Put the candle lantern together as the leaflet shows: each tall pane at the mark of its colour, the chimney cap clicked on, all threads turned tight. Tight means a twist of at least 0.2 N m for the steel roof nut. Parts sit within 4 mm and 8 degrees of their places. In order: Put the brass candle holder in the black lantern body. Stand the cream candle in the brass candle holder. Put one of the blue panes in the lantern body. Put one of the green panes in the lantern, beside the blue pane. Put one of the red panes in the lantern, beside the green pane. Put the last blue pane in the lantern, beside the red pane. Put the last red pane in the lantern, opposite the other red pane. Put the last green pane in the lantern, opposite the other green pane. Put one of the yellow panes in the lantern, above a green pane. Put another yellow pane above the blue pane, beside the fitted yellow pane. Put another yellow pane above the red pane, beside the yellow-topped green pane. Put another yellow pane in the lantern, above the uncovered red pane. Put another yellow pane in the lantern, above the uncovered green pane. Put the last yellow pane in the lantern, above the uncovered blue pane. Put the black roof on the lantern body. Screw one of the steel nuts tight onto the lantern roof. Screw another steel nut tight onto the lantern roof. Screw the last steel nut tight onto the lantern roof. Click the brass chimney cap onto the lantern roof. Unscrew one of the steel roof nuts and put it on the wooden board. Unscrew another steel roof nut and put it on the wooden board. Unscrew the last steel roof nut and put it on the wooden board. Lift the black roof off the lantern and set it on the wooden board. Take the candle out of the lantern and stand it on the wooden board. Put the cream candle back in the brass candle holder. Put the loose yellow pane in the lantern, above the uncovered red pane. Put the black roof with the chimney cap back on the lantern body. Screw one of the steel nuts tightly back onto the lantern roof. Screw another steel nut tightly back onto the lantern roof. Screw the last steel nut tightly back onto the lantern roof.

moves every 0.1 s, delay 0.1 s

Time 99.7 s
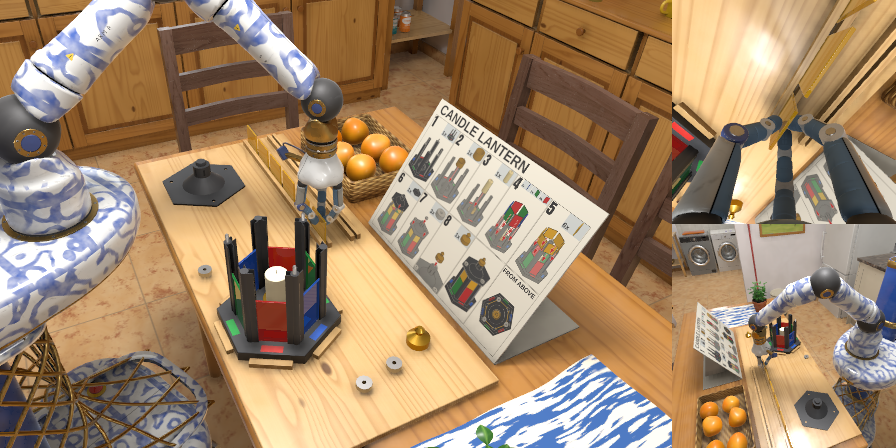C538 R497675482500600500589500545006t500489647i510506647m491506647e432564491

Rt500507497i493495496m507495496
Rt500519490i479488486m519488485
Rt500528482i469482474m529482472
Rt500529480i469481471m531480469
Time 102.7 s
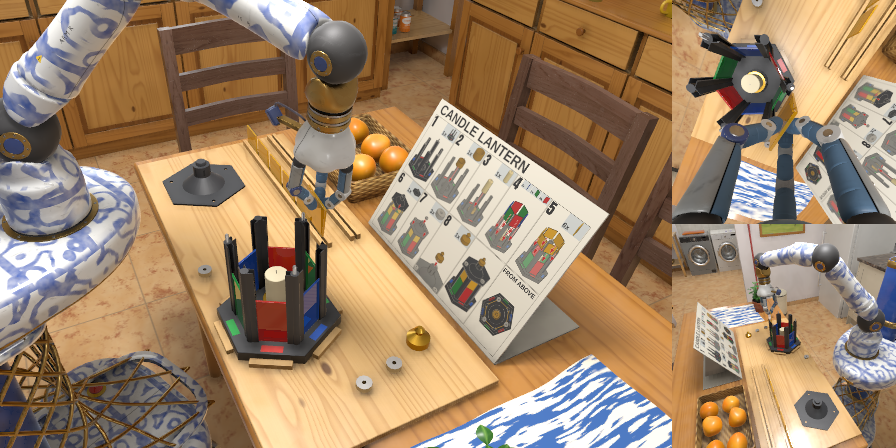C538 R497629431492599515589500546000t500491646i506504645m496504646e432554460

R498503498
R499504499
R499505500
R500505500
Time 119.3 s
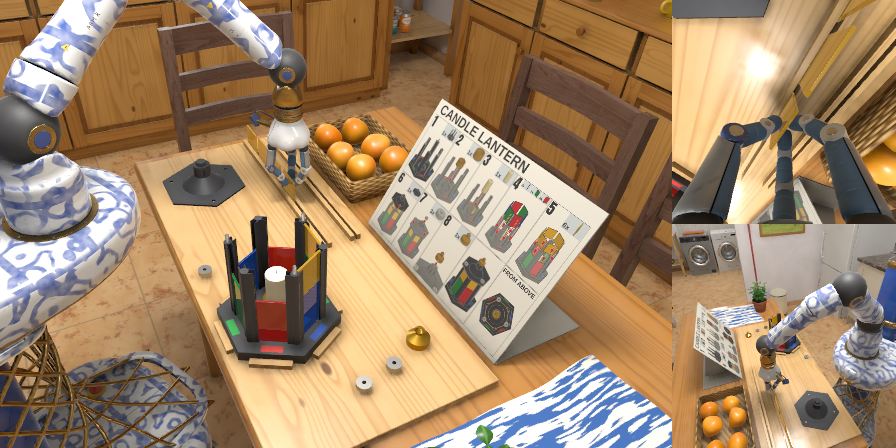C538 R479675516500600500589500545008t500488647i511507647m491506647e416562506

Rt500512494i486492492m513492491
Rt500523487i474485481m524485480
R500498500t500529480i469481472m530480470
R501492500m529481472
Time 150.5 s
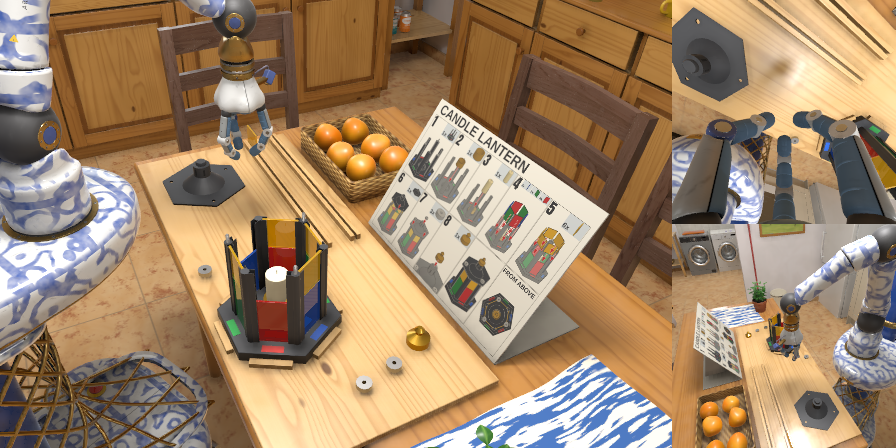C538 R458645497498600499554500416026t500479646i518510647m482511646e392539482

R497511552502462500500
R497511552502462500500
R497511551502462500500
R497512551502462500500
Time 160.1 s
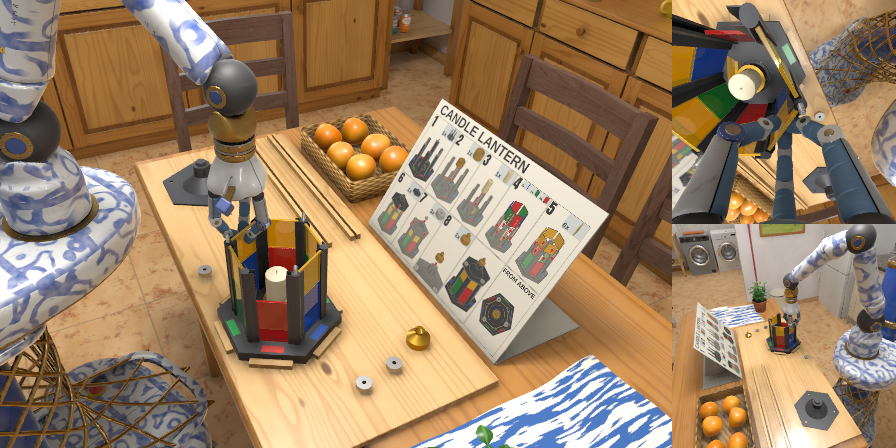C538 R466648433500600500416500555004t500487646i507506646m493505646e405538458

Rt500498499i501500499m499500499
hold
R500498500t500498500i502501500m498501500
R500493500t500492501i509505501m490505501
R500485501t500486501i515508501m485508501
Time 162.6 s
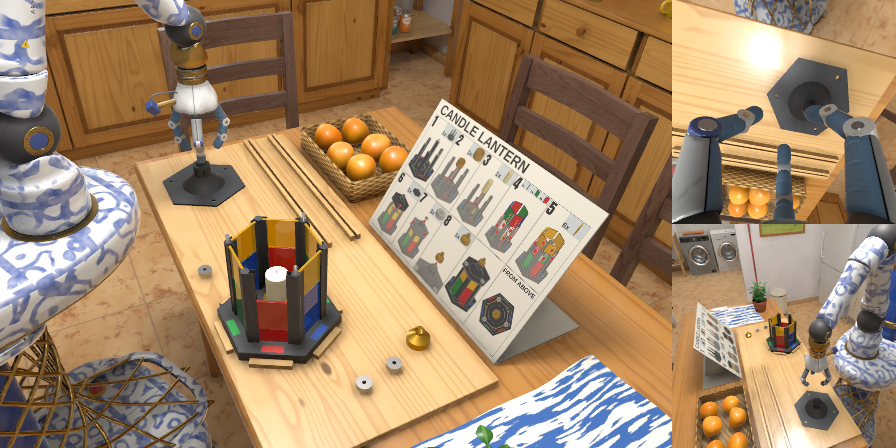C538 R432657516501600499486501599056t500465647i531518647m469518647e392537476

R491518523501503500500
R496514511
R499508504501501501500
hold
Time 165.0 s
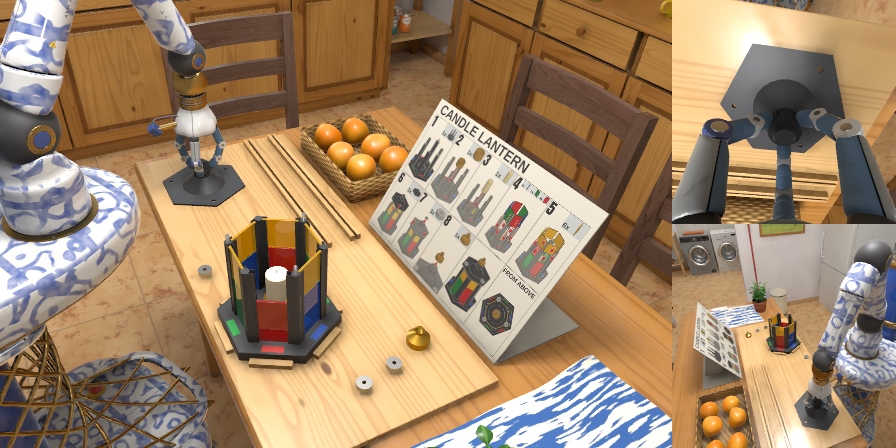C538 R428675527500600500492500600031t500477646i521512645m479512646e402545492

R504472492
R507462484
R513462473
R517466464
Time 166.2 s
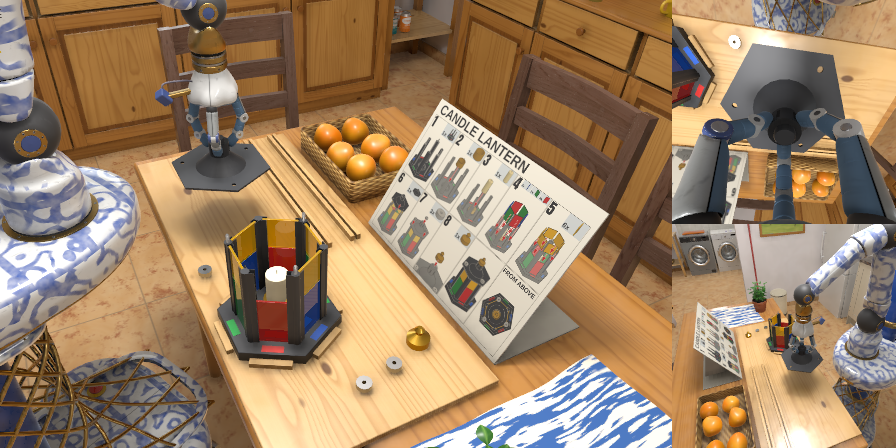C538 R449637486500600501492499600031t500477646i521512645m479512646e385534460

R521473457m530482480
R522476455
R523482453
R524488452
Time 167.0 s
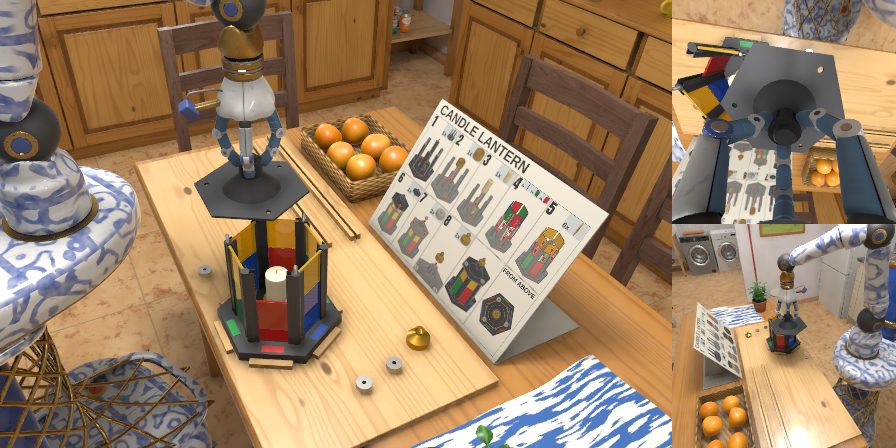C538 R470623445500600500492500600031t500477646i521512645m479512646e393535458

R522500453
R519502459
R513506472
R507508485
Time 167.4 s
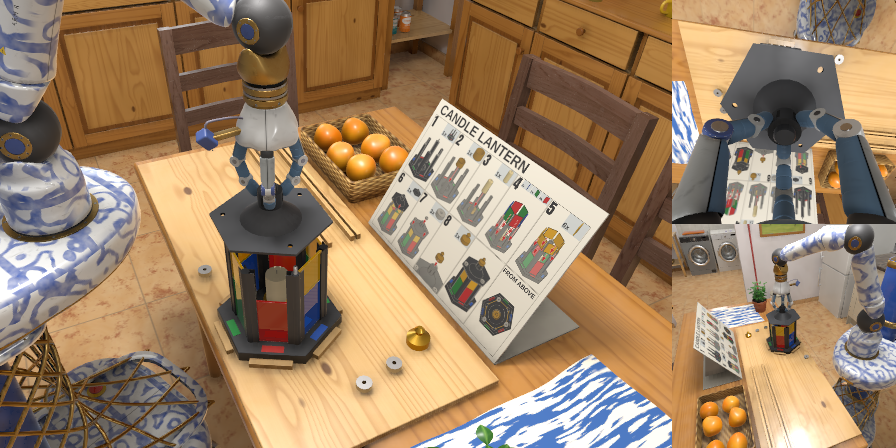C538 R479624427500600500492500600031t500477646i521512645m479512646e407539458

R503505494
R501501499
hold
hold
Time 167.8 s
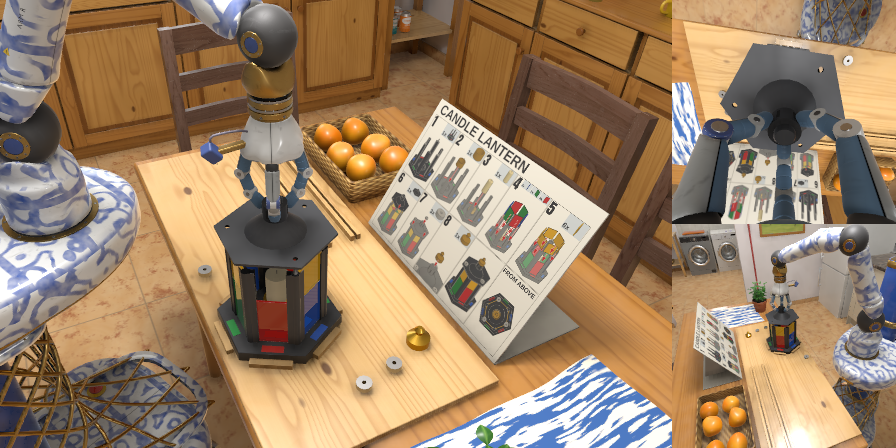C538 R481626424500600500492500600031t500477646i521512645m479512646e410540457

hold
R500500500
R500502501499499500500
R500504501
R499505501
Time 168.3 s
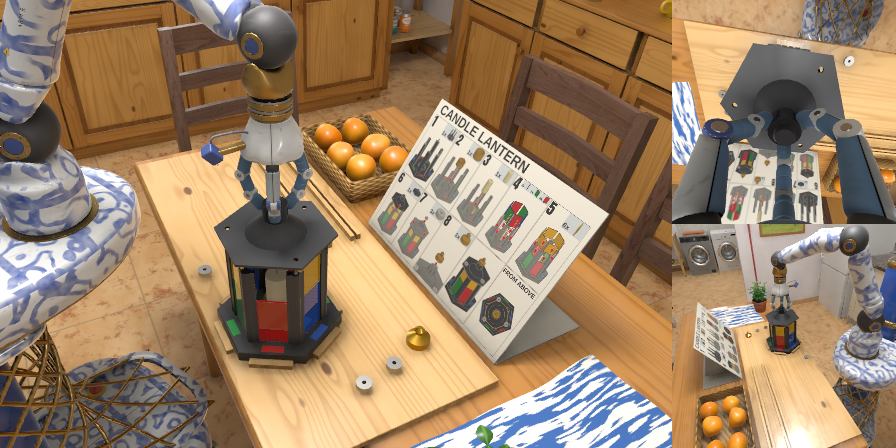C538 R481627424500600499491501600031t500477646i521512645m479512646e410540457

R499505500
R500504500
R500505501
R500505501m529481480
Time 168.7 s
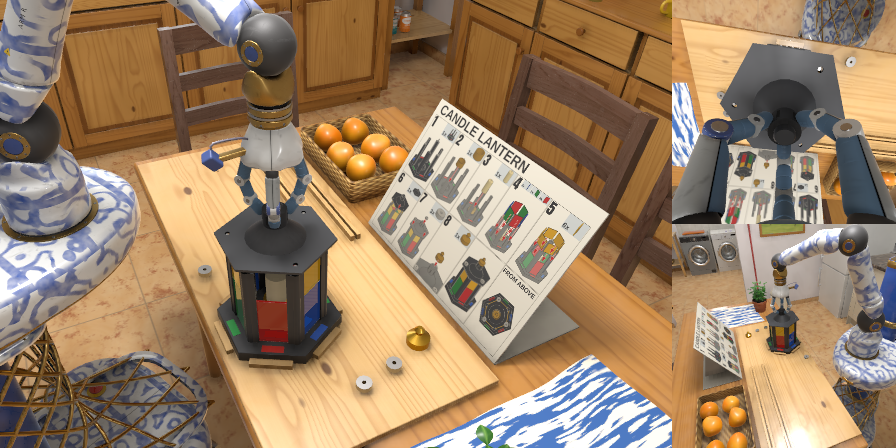C538 R480630424500600499491501600031t500477646i521512645m479512646e411541457

R500504500
R500504500
R500505500
R500504500
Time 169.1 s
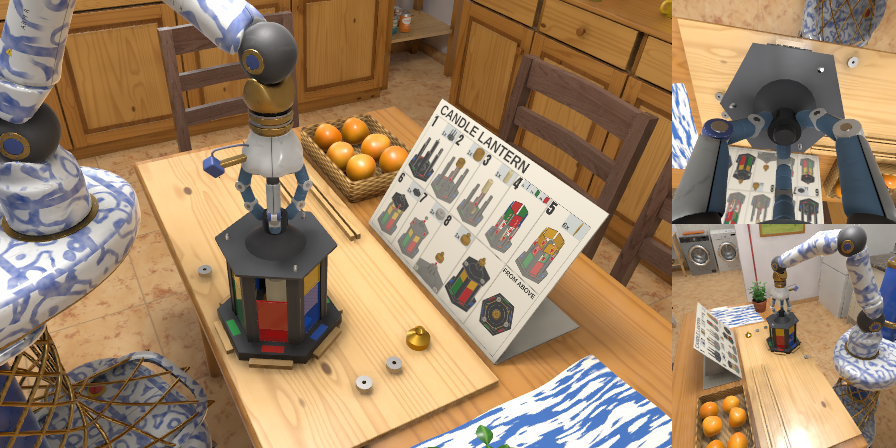C538 R480632424500600499491501600031t500477646i521512645m479511646e412541457

R500499500
hold
hold
hold
hold
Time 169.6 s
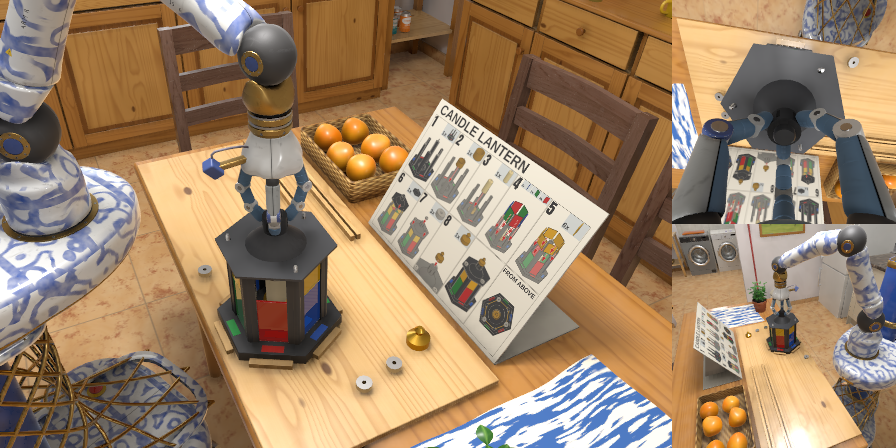C538 R480633424501600499491501600031t500477646i521512645m479511645e412541457

hold
hold
R500499501
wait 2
R500500500t500513494i483491492m516490492
Rt500499500i499500500m501500500
R501499500i501500500m499500500
Rt500499500i501501500m499501500
Rt500499500i501501500m499501500
Rt500498500i501501500m498501500
R500497500t500498500i502501500m498501500
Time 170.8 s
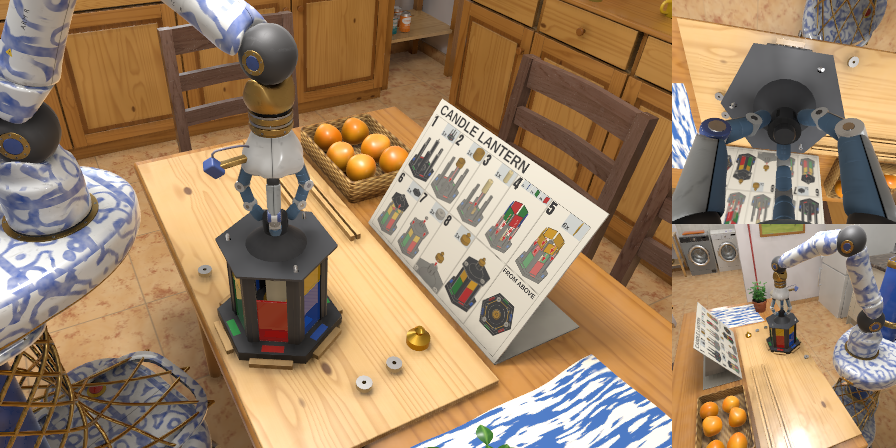C538 R481632424501600499491501600037t500474646i523513646m477513646e412541457

R500492500
R500484500
R500477500t500498500i501501500m499501500
R500474500
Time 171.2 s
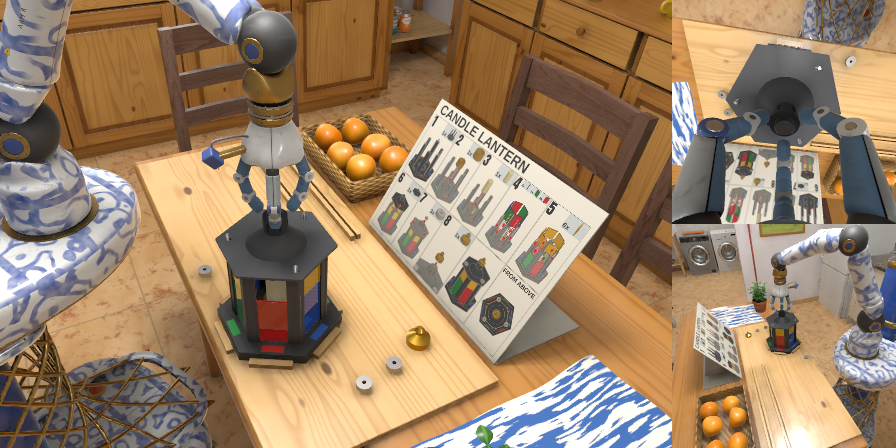C538 R481627424501600499492501600041t500472646i525514646m475514646e411541457

R500476500t500498500m499501500
R500482500i501501500
R501488500
hold
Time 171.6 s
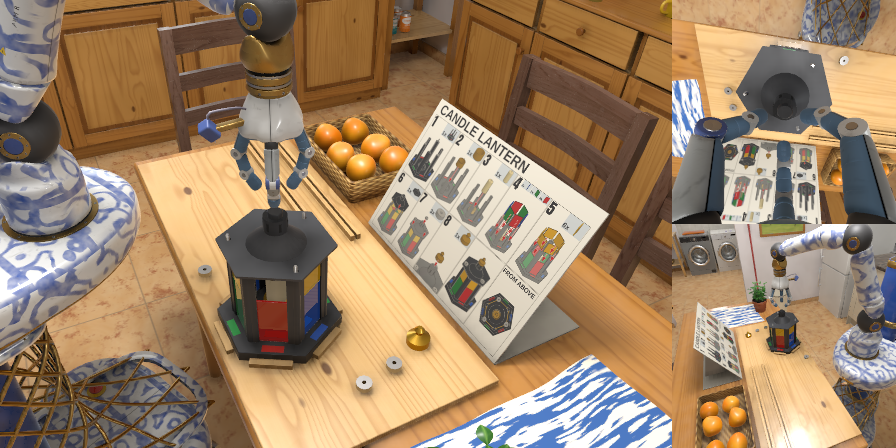C538 R480618424501600499492501600044t500470646i526515646m474515646e408539457

R500499500
hold
hold
B499499500
B498497500
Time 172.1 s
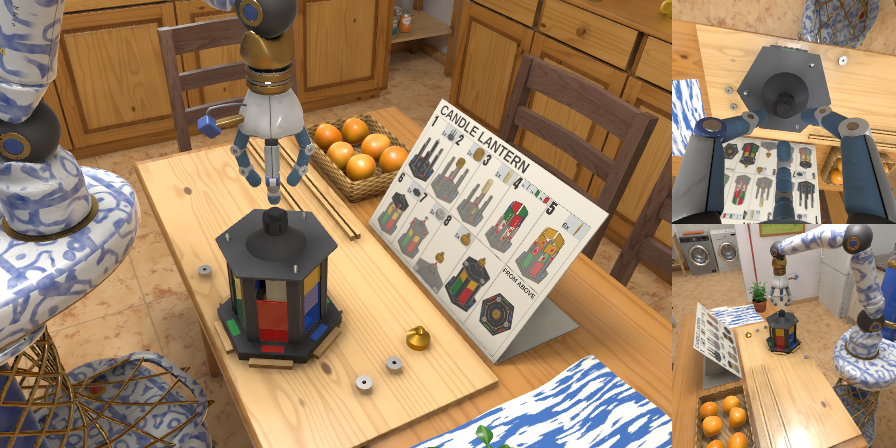C538 R481617424501600499492501600044t500470646i526515646m474515646e407539457

B495494500
B492490500
B490486500
B487483500
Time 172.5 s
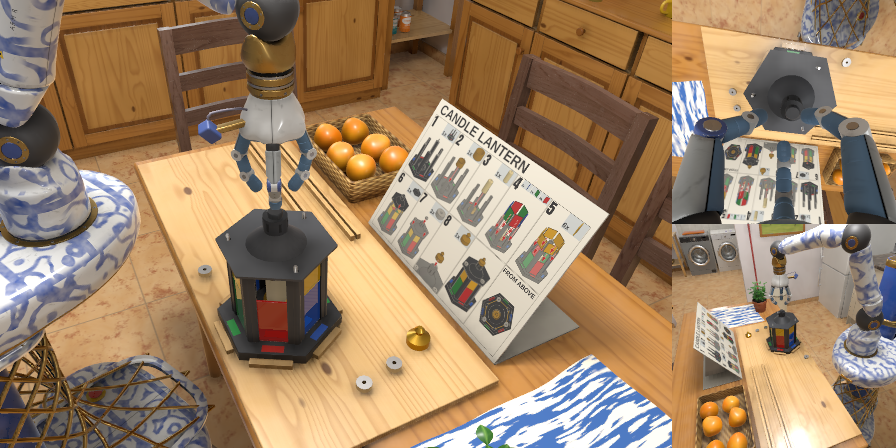C538 R481617420501600499492501600044t500470646i526515646m474515646e408539453

B485480500
B483477500
B480474499
B478471499
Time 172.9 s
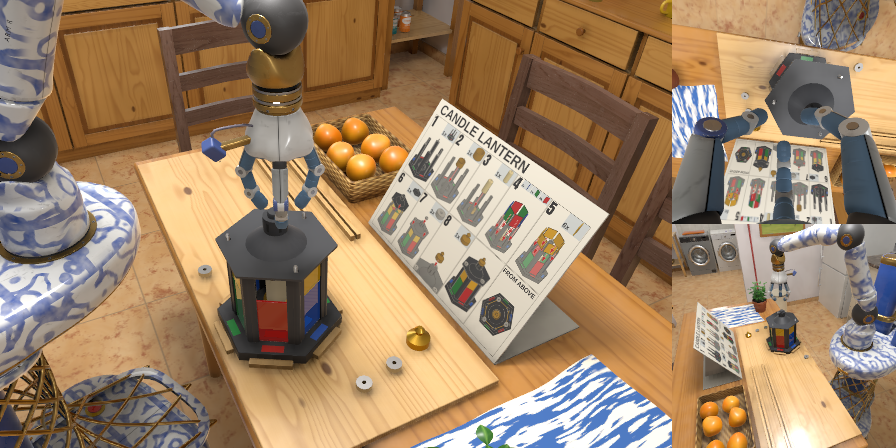C538 R485617409500600499492501600044t500470646i526515646m474515646e411539443

B477469500
B476467500
B474466500
B473464500
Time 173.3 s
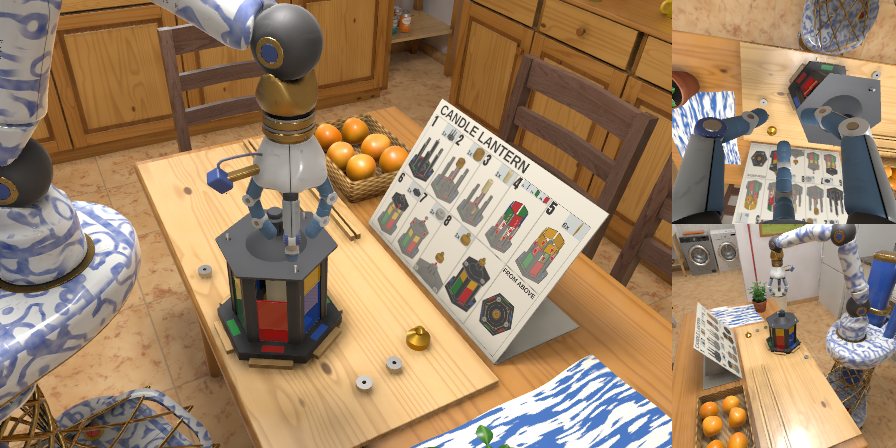C538 R489617392501600499492501600044t500470646i526515646m474515646e416539426

B472463499
B471462499
B471462500
B472462500
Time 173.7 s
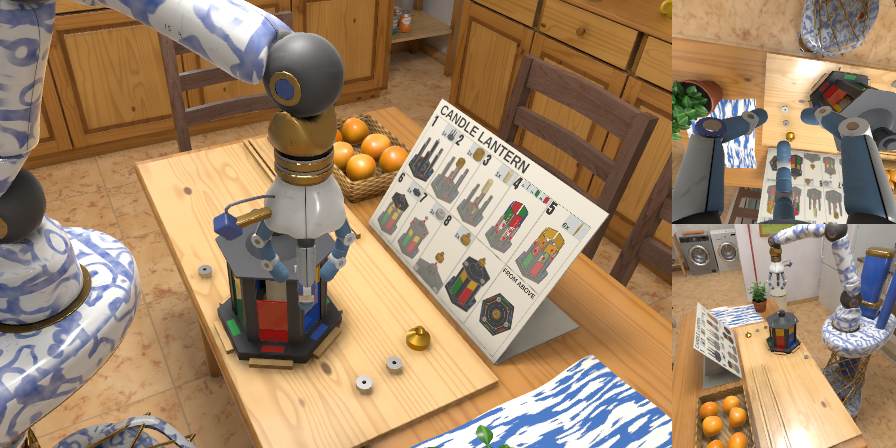C538 R494617371501600499492501600044t500470646i526515646m474515646e421539407

B472462500
B471462500
B472463499
B473465499
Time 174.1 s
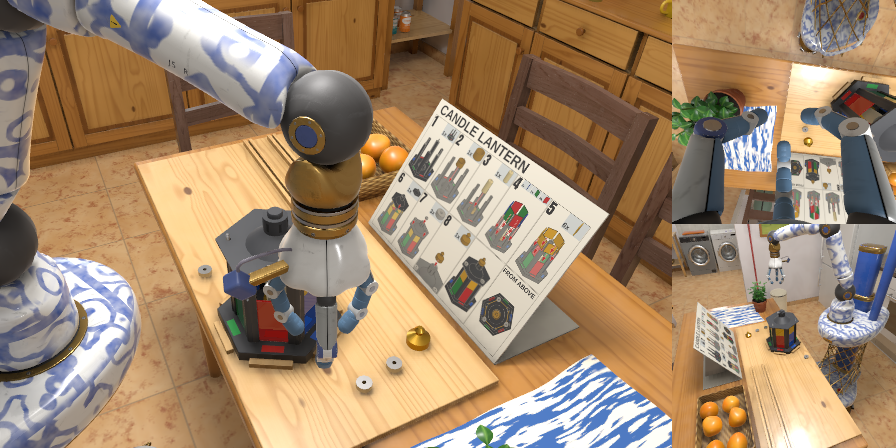C538 R500617351500600499492501600044t500470646i526515646m474515646e426539386

B475466500
B476468500
B477470500
B479472500
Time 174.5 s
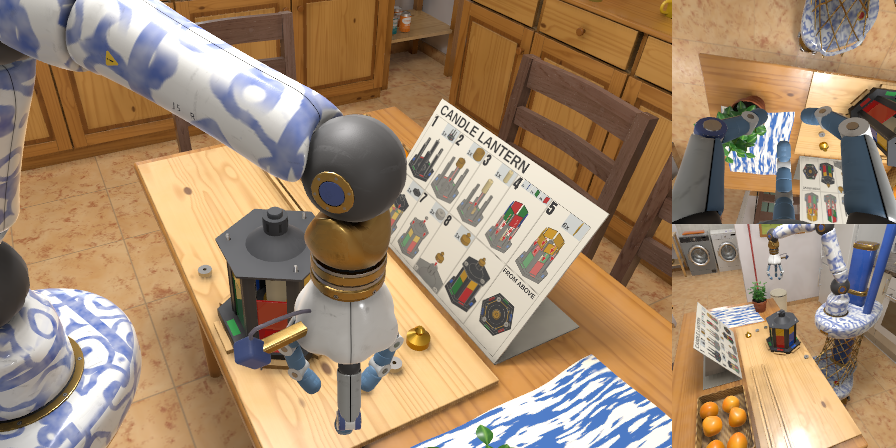C538 R505617333500600499492501600044t500470646i526515646m474515646e431539368

B481475500
B483478499
B486481499
B488484500
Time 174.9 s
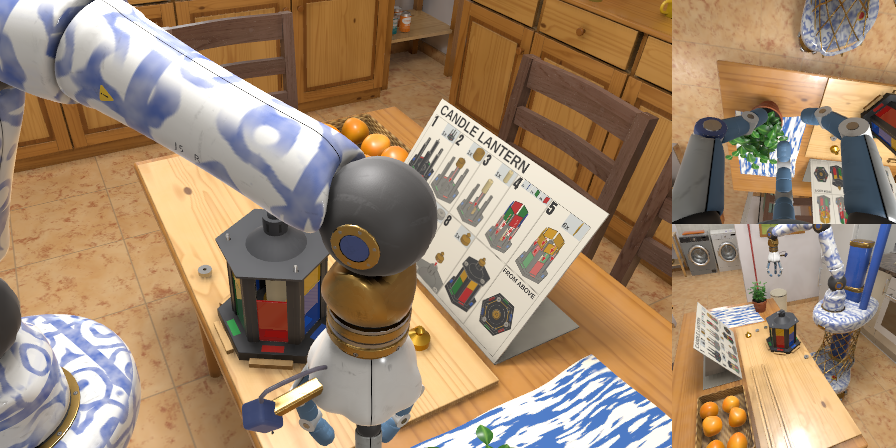C538 R508617320501600499492501600044t500470646i526515646m474515646e435539354

B490487500
B493491500
B496495500
hold
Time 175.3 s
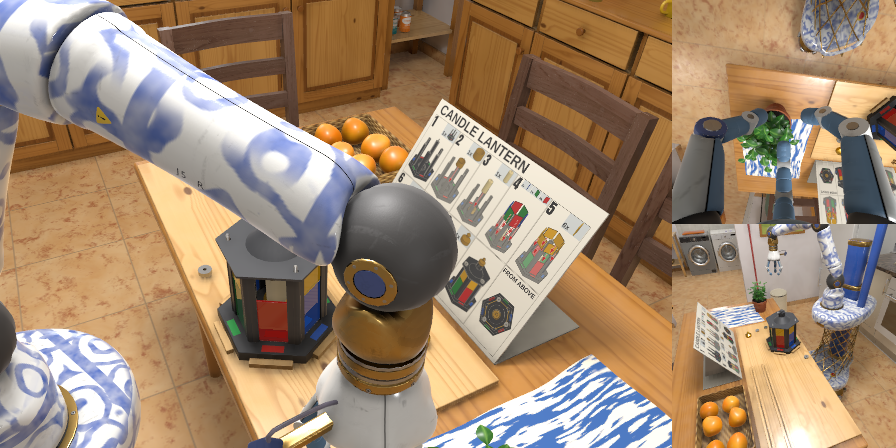C538 R509617314500600499492501600044t500470646i526515646m474515646e436539347

hold
hold
R502500507i499500500
R503500515t500506499i492496498m508496498
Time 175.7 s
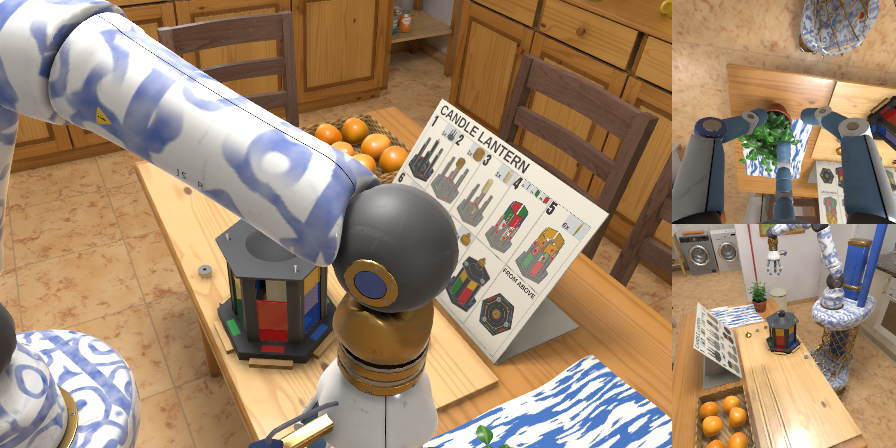C538 R509617314500600499492501600044t500470646i526515646m474515646e437539346

R506500526500501500500t500501500i499499500m501500500
R509501536500502500500t500505499i494496498m506496498
R511501544500503500500t500499501i502501501m498501501
R511501548500504500500
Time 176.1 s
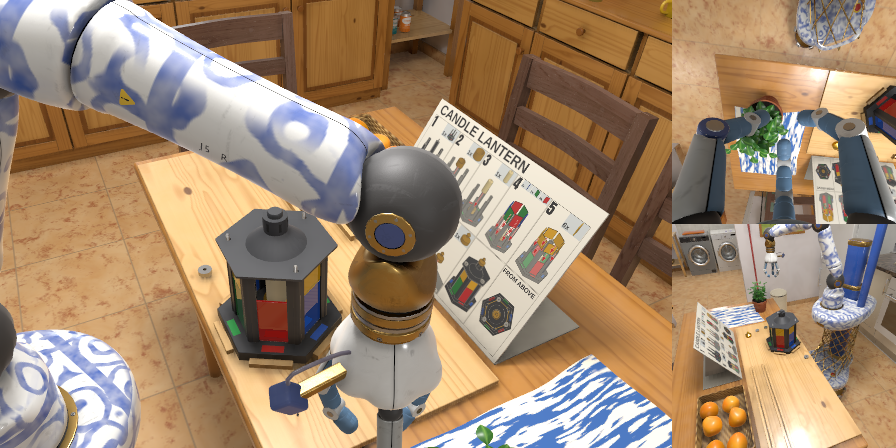C538 R512618327500600498494502600035t500474646i522512645m478512645e436539349

R511502549501505500500
R512505550501506500500
R511513548501506500500
R510522544501506500500
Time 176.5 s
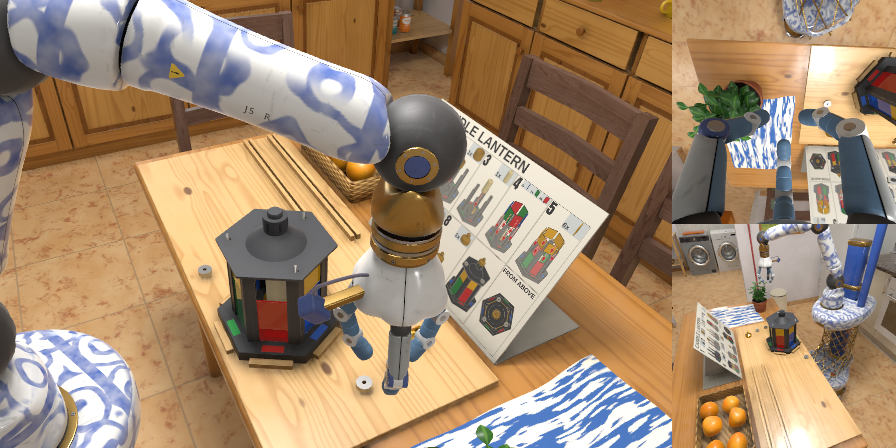C538 R517620349500600499502501600039t500472647i524514646m476513646e437540355

R509530539500507499500
R508536535500507499500
R507538533501506500500
R508538532501506500500
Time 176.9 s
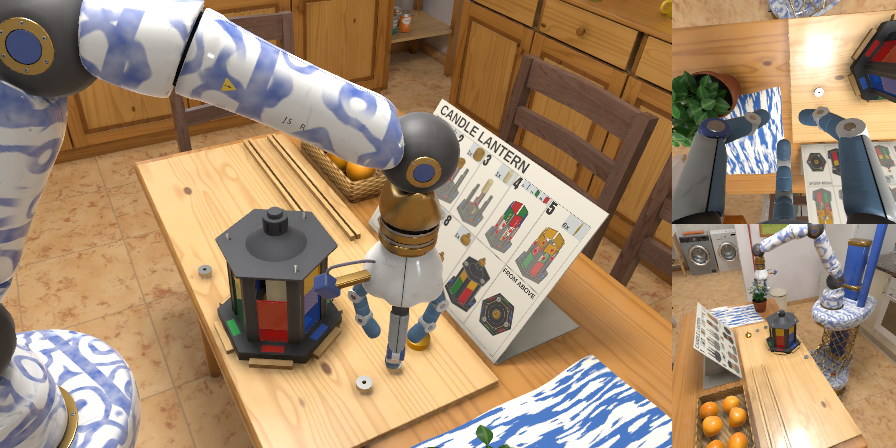C538 R520634367500600499513501599039t500472647i524514646m476514646e443544362

R508538532501506499500
R507539532501506499500
R507539532500506499500
R508539532500506499500
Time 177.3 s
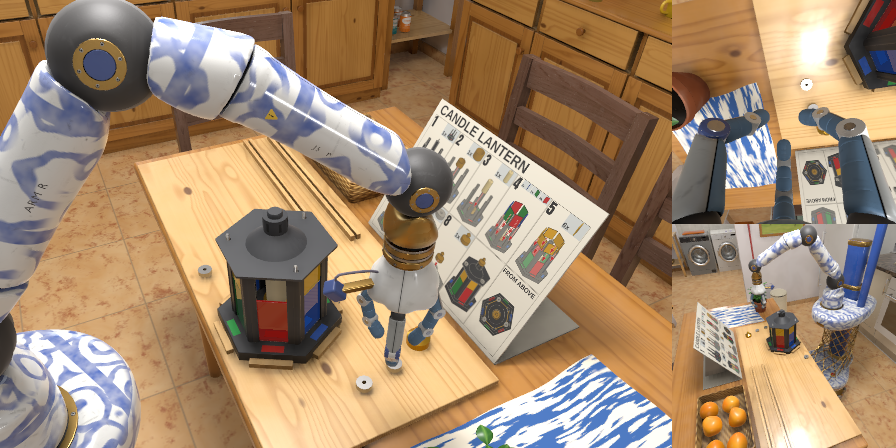C538 R523651381500600499522501598039t500472647i524514646m476514646e451551371

R508538532501506499500
R507539531501505499500e515525523
R506538525500503499500
R504535518500502499500
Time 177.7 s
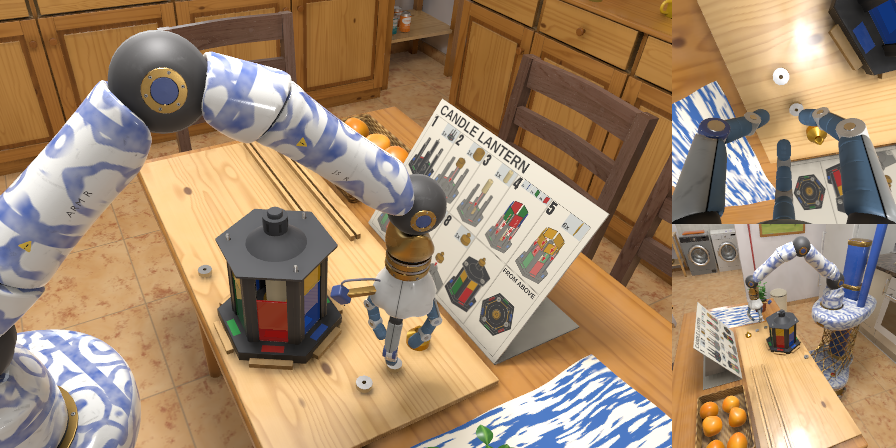C538 R526668395500600499530501595039t500472647i524514646m476514646e459562381

R502527510
R501517504
R501508500
R500502499
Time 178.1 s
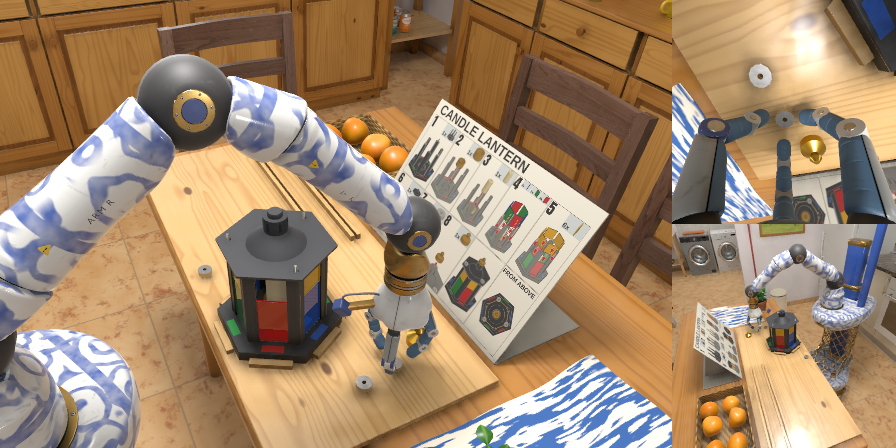C538 R527679400500600499531501595039t500472647i524514646m476514646e463569385

hold
R500500500
hold
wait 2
R500505500t500505500i496498500m504498500
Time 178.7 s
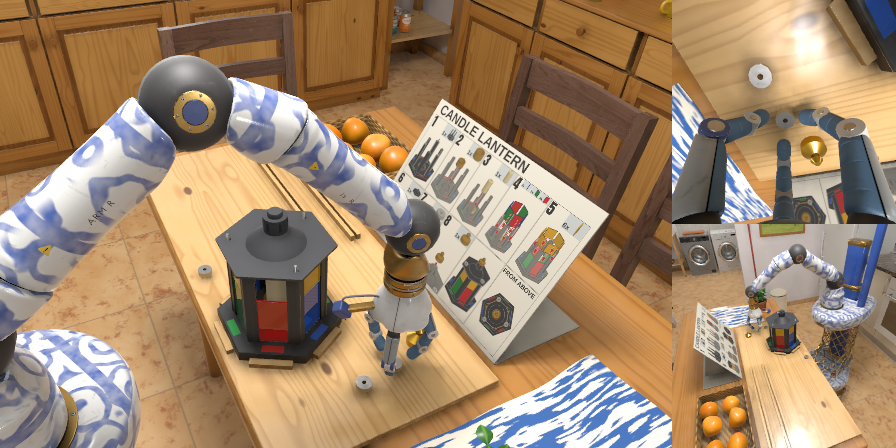C538 R527679399500600500531500595039t500472647i524514646m476514646e463569385

R501510501i491495500m509495500
R501512501t500505500
R500511501t500505500i496498500m504498500
R500507500t500505500i497498500m503499500
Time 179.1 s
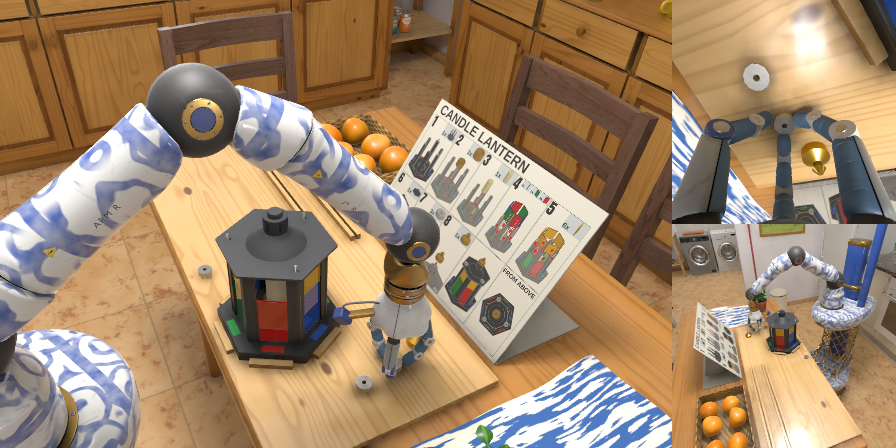C538 R528683400500600500531500595025t500478647i517510647m483510646e465572386

Rt500504498i496497498m504498498
Rt500510495i486492493m514492493
Rt500517491i477487486m522487486
hold
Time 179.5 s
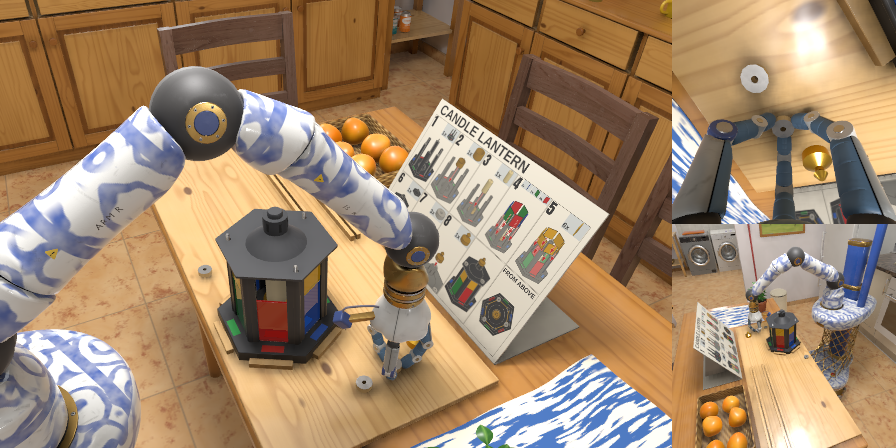C538 R528685400500600500531500595020t500481646i515509646m486509646e465573386

hold
R500492500i481488488m519488488
R500483500500499500500
R499471501500495500500i482488488m519489488
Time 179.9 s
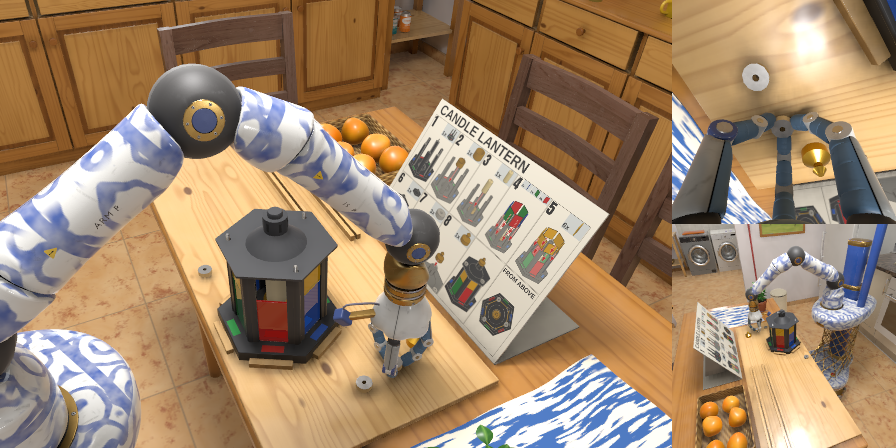C538 R528682400501600500531500595018t500481646i514509646m486508645e465572386

R498460501500488501500
R496456501500476501500
R493457502500465500500
R489459503500460500500t500516492m518489489
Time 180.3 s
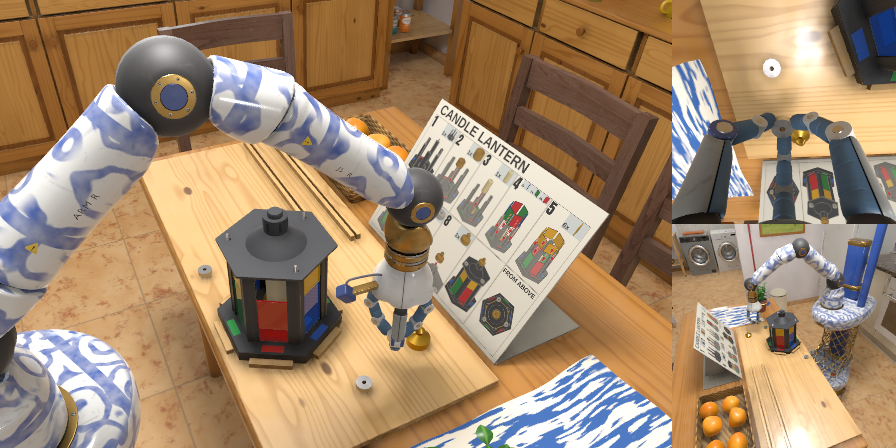C538 R526665400501600500504500600018t500481646i514508646m486508645e460563382

R486462504500459501500e483479487
R483466505500459501500e482481489
R479468506500458501500
R478468505500459501500
